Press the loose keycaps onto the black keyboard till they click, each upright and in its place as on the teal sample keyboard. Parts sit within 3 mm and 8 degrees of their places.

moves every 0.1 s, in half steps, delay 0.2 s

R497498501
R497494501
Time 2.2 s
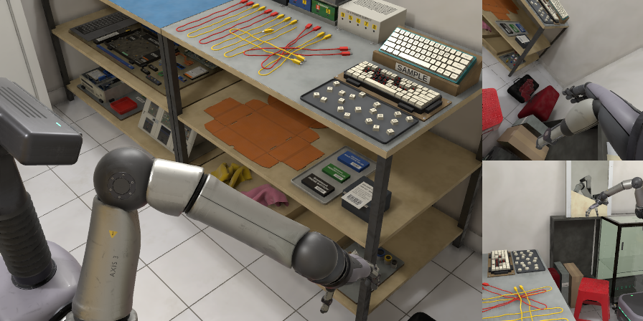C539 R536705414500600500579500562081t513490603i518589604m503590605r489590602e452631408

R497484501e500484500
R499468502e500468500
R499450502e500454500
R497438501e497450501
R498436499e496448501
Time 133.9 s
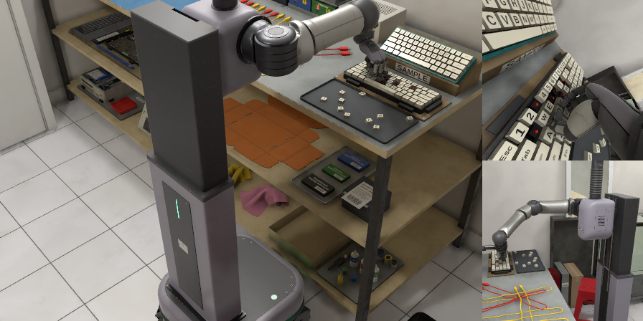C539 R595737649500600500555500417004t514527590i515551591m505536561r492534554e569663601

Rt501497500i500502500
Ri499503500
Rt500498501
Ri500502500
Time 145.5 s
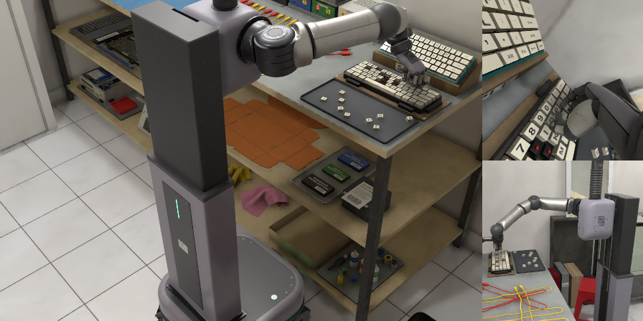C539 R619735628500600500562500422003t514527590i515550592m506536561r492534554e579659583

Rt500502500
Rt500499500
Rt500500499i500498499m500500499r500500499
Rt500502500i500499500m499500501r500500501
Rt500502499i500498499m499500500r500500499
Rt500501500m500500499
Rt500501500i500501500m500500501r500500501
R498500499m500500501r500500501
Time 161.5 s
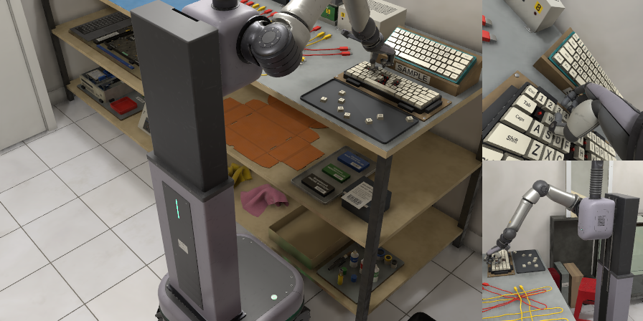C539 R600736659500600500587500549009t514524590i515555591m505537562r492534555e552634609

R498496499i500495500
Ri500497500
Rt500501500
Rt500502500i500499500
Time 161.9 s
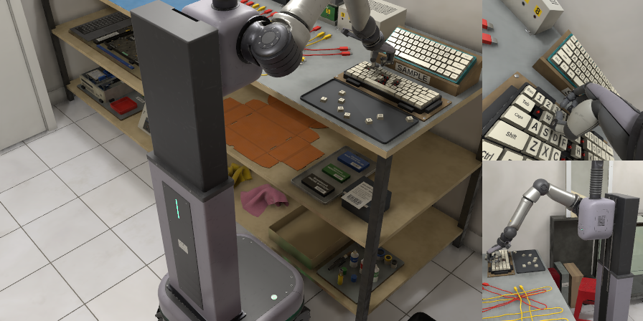C539 R600735658500600501587500550002t514528590i515550592m505537562r492534555e553633608

Rt500500499i500498499
Rm500500499r500500499
Rt501500500i500499500m499500500r500500501
Rt500501500i500499500m500500499r500500499
Rm500500499r500500499
Rt500502501i500501500m500500501r500500501
Rt500501500i500499500m500500501r499500500
R498500499t500501501i500501501r500500501
hold
R498502499i500501500
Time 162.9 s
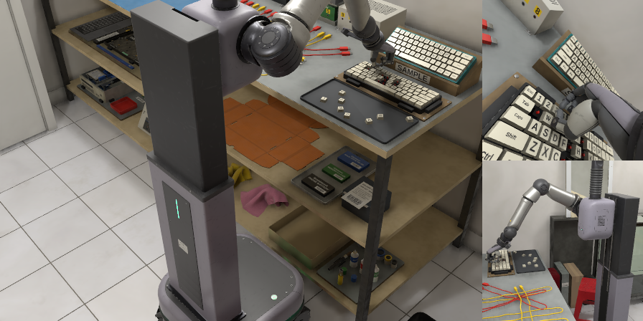C539 R600735658500600501587500550000t515531590i516547591m505536562r491534555e553633608

hold
R497502501
R497508501
R497514501
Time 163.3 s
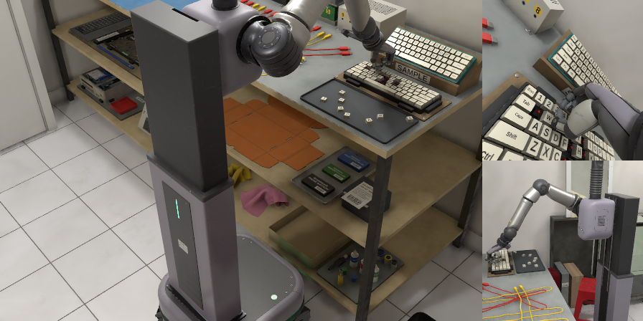C539 R600735658500600501587500550000t515531591i516548592m505537562r492534555e553633608

R498520499
R496524499
R496530499
R496534499497500501500t500497502i499502502
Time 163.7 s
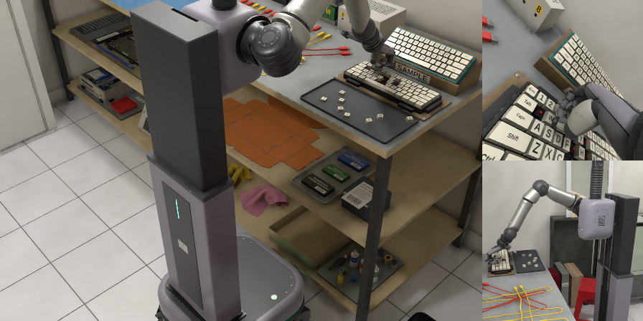C539 R600737658500600501587499550000t515533589i516547590m505537562r492534555e554634608

R496534499t500499501i499501501m500500499r500500499
Rr500500498
Rm500500498
Rm500500498r500500498
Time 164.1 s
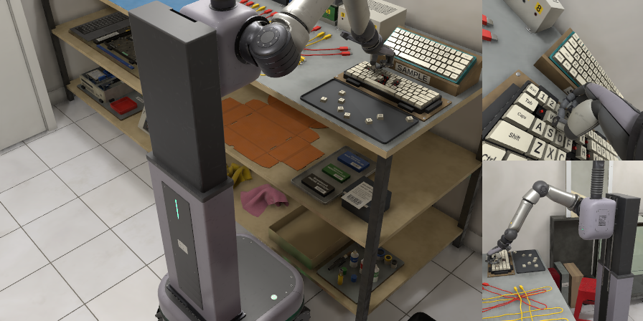C539 R600737658501600502587498550000t514533587i516546588m505537562r492534555e555636608

hold
R496528499i499501503
R496514499t500497503i499503503
R496498499t500493504i499506504m500500502r500500502
R496484499t500490504i498509504r500500503
R495472496t500489504i498510504
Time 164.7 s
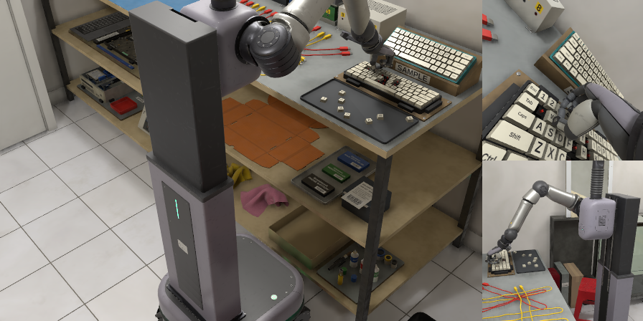C539 R600737658501600501587499549000t514533587i516547588m505537559r492534553e555635608

R480466478500508500500i499508502m500500502
R460468452500516500500t500497500i500502500m500500501
R436480419500528500500t500500499
R417490395500536500500e491446461
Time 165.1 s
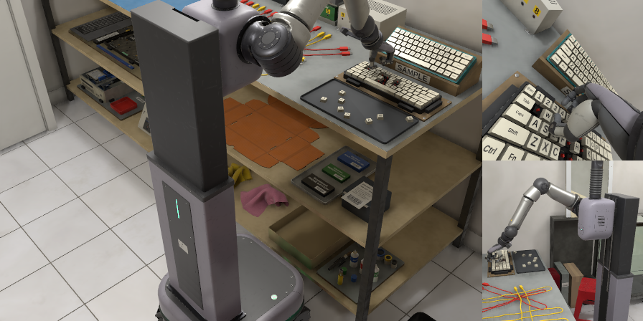C539 R598733656500600500588500547012t514522591i514557592m505537562r492534555e552631607

R404496382500540500500i500499500
R399498379500542500500
R400498377498542499500
R404500378498542499500e509480469
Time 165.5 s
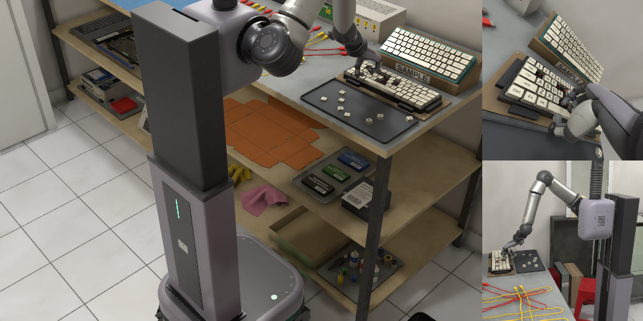C539 R584732638500600501596500528011t514523590i514556592m505537562r492534556e551622600

R414500392498538499500e522492468
R428500410499532502500e536506464
R450504437499522502500e537514473
R469506461497514501500e532518482
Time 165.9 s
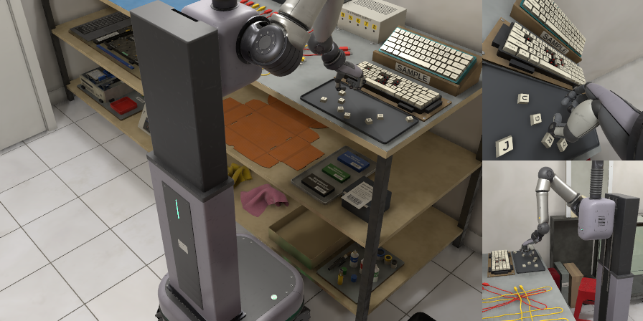C539 R568731618501600501600499504011t514523590i514556592m505537562r492534556e552617594

R483508481e527520489
Re521516489
hold
hold
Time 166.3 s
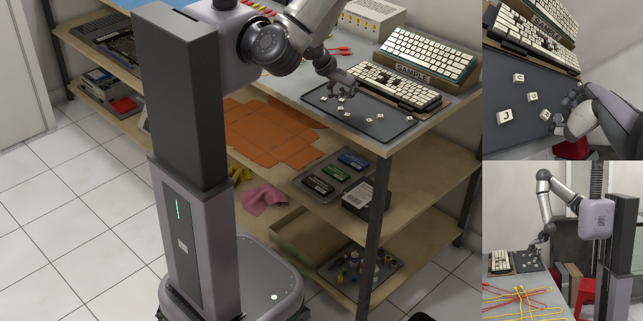C539 R563732611500600500600500495011t514523590i514556592m505537562r492534556e558620590

hold
hold
R499500502
R499504502
R499522502e521530506
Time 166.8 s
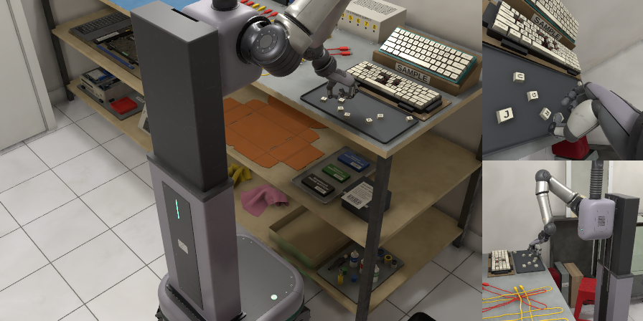C539 R563733611500600500600500495011t514523590i514556592m505537562r492534556e560621589

R499542504e538556507
R499550504e548568502
R499544502e544564495
R500528500e534546489
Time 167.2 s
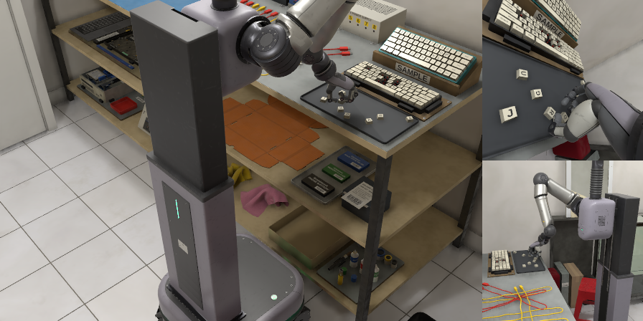C539 R563737611500600500600500495011t514523590i514556592m505537562r492534556e563625590

R498516499t500504500i500496500e524532487
Ri500495500
hold
Rt500502500i500497500
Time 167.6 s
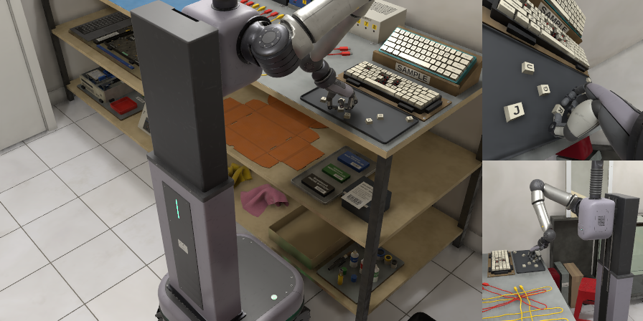C539 R563742611500600500600500495008t514524590i515554592m505537562r492534556e569635589

Rt500498500i500499499
Rt500500499i500497498m500500499r500500499
Rt501503498i501495497m500500497r500500497
Rt501505498i501494498
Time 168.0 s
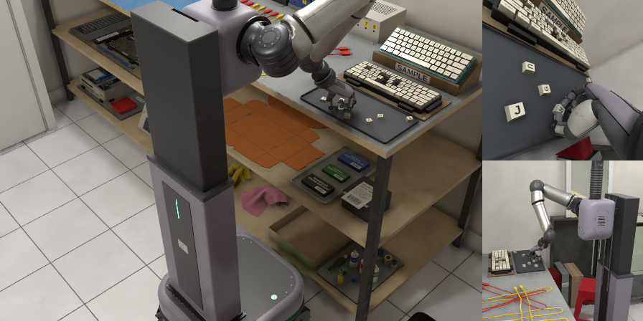C539 R563742611500600500600500495006t514525590i515552592m505537562r492534556e570635589

Ri501495498m500500497
Rt500506498i501494498m500500497r500500498
Rr500500498
Rt500507497m500500497r500500498
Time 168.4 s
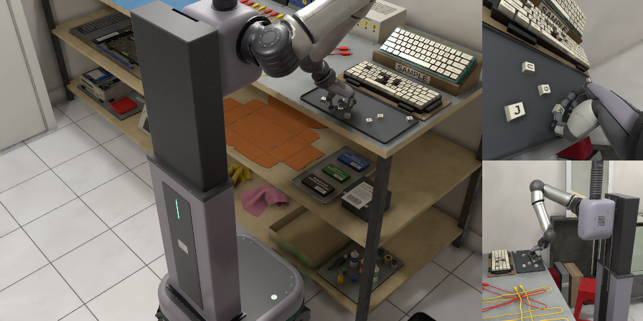C539 R563742611500600500600500495005t515525590i515550591m506537559r492534553e570635589

Rr500500498
hold
Rm500500498r500500498
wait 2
R500502500t501507497m500501498r500501499
hold
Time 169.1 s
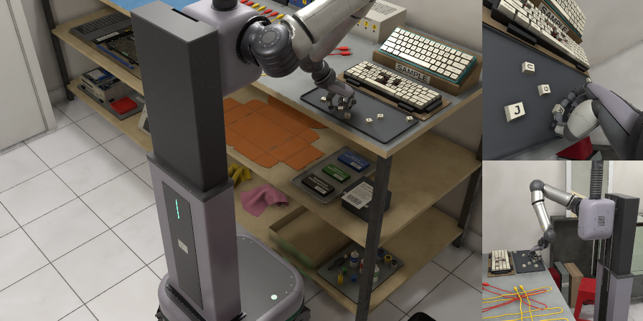C539 R563742611500600500600500495005t514526590i515550592m506537554r492534549e570635589

hold
R499498502e505504493
R497492501r500501499e510504484
R498478499e513498469
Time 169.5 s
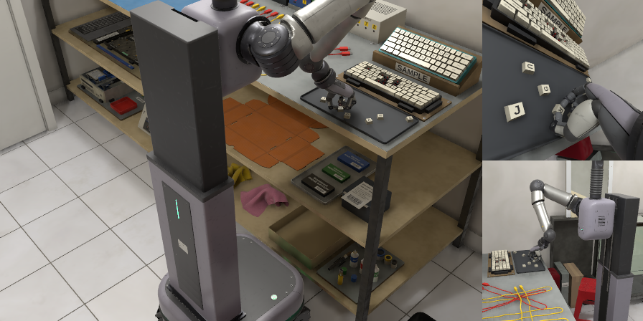C539 R563742611500600500600500495006t515526590i515550592m506538553r492535548e570635589

R500462500502498501500e507480462
R510448512503480499500e497458454
R524444528501456498500
R542460547500426500500
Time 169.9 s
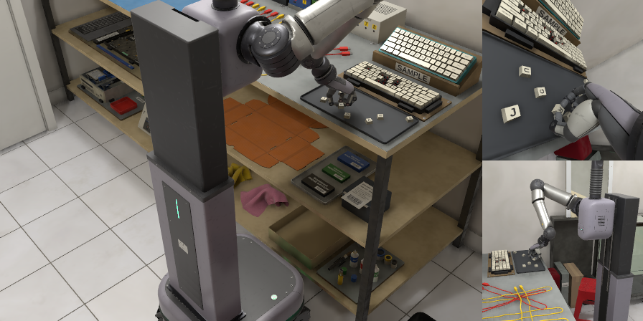C539 R563738611500600500600500496006t515526590i515550592m506538553r492536547e572635584

R555478560500402500500
R565492568500388500500
R567498569501384498500
R567498569501382498500e524526439
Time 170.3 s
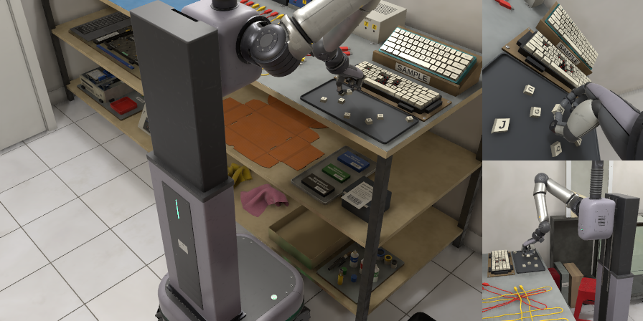C539 R571732620499600501591500541006t515526590i515550592m506538553r492536547e570626575

R567500569498382499500e530540451
R568500569500382500500e523538489
R570498570502382501500e507528551
R569498574503382499500e492526605
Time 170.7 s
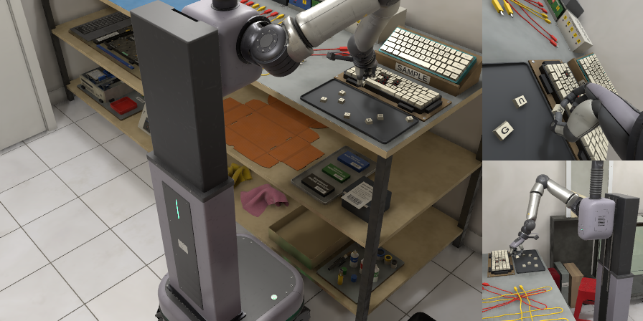C539 R583732632500600499541501591006t515526590i515550592m506538553r492536547e574628565

R565496572503384499500e481540636
R555496567502396501500e479564635
R544494554502414501500e481578612
R529498538502440501500e485572576
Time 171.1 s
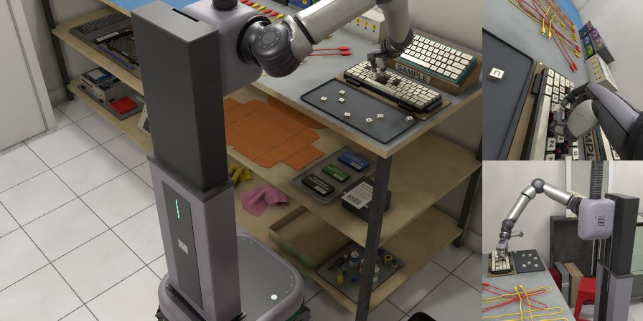C539 R596732644501600499472501596006t515526590i515550592m506538553r492536547e573634580

R515502523503464499500e493552542
R505504510502482501500e497532520
hold
hold
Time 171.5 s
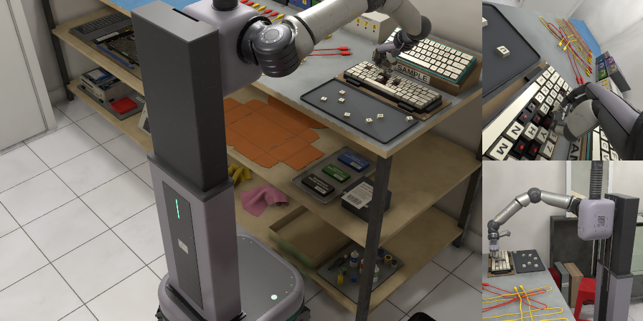C539 R601733651500600500440500580006t515526590i515550592m506538553r492536547e570646595

hold
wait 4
R496496499
hold
hold
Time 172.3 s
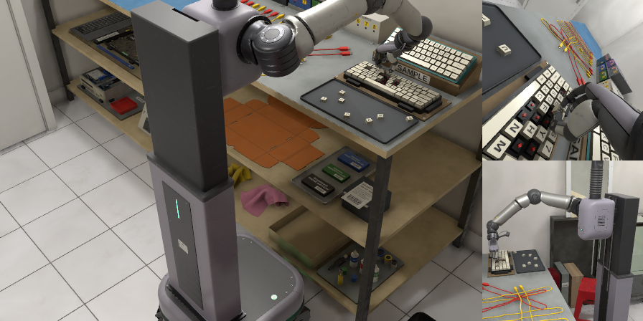C539 R601733651500600501439499579006t515526590i515550592m506538553r492536547e570648596

hold
R497506501501502498500
R497514501499504497500
R497518501
R497514501
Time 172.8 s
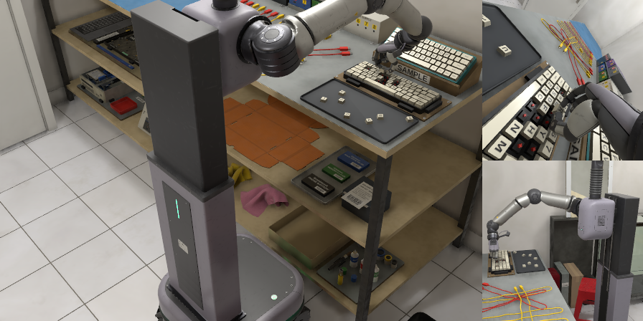C539 R601733651500600501439499579006t515526590i515550592m506538553r492536547e570648596

R498510499
Rt500505498i501495498
Rt500502499i500498499
R497498501t500499500i500501500
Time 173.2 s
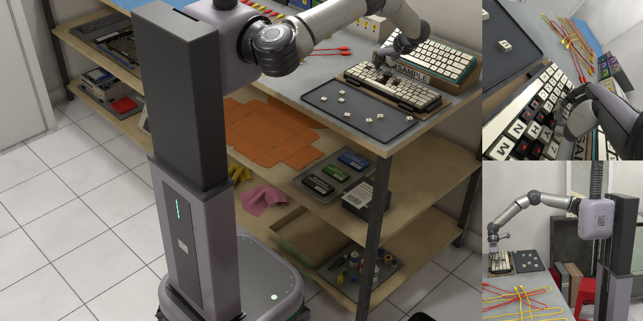C539 R601736651501600500440500580006t515526590i515550592m506538553r492536547e570649597

Rt500498500i500502500
Rt500497500i500503500
hold
Rt500499500
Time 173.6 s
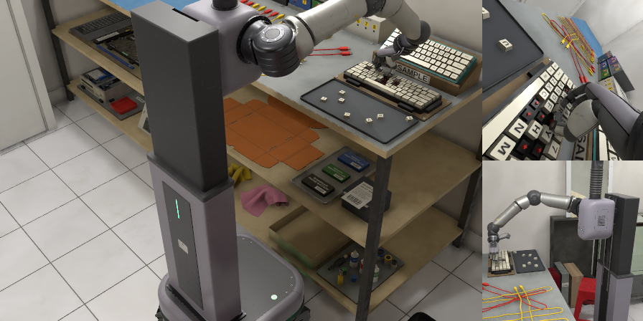C539 R601736651501600500440500580007t515525590i515551592m506538553r492536547e570650597

Rt500501500
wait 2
R499492497
R499488497499500502500t500504500i500496500m500499510r500498508
R501486498t500505500i500495500
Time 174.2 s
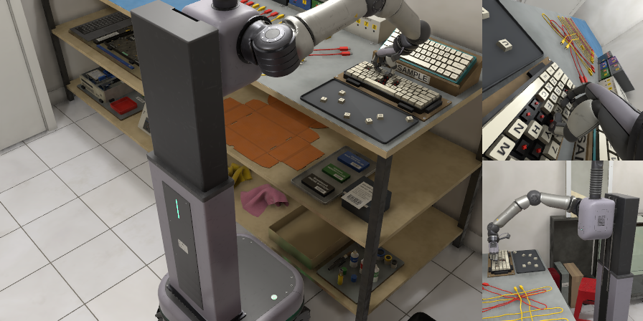C539 R601736651501600500440500580009t515524590i515553592m506538553r492536547e570650597

Ri500495500
hold
Rr500500501
Rt500502500i500499500
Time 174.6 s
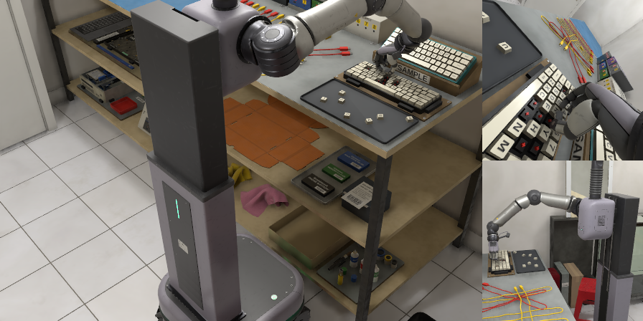C539 R601735651500600500440500580002t515528590i515549592m506536562r492534555e570649597

Rt500499500i500499499
Rt500500499i500498499m500500499r500500499
Rt500500499m499500500r499500500
Rt500501500m500500499r500500499
Rt500501500i500499500m500500498r500500499
R496500499r500500498
Rt500502501i500501501m500500501r500500501
R498502499
hold
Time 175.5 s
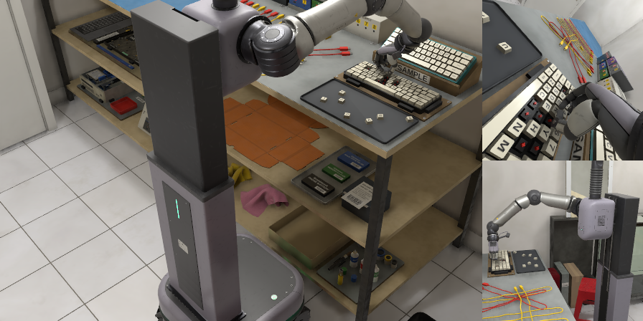C539 R601735651500600500440500580000t515530590i516546591m505537560r492534554e570649597

R497502501
R497502501
R497506501
R498512499
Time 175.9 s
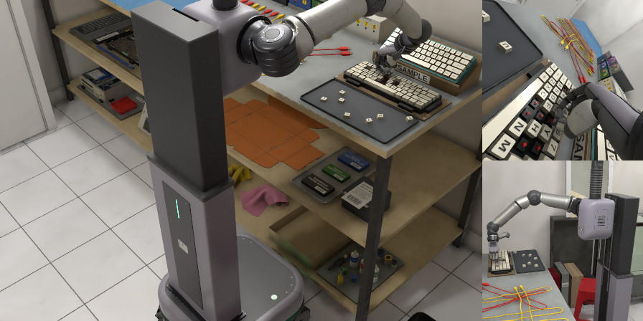C539 R601735650500600500440500580000t515532591i516547592m505537562r492534555e570649597

R498518499
R497526497
R499532497500500500500
R499536497i499501501
